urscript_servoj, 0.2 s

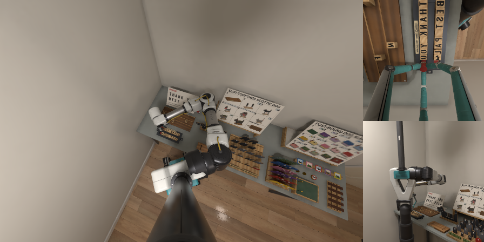R joints 73 22 -100 116 68 -83 -12, 427 44 70, 0 0 -100, -32 95 0, 15, tips 0 -14 198, 12 7 199, -11 7 199. Torso joints 484. Base. Camera 31 -21 1143, 34 -11 -93, -31 -95 0
servoj([1.2733, 0.3758, -1.7493, 2.0205, 1.1902, -1.4476, -0.2038])
rq_move(233)
set_thumb([0.000, -0.014, 0.198])
set_index([0.012, 0.007, 0.199])
set_middle([-0.011, 0.007, 0.199])
set_torso([0.484])
set_base([0.000, 0.000, 0.0000])

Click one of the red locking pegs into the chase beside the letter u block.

servoj([1.2701, 0.3782, -1.7508, 2.0230, 1.1832, -1.4388, -0.2127])
rq_move(255)
set_thumb([0.000, 0.004, 0.192])
set_index([-0.010, -0.007, 0.188])
set_middle([0.011, -0.007, 0.189])
set_base([0.000, 0.000, 0.0002])
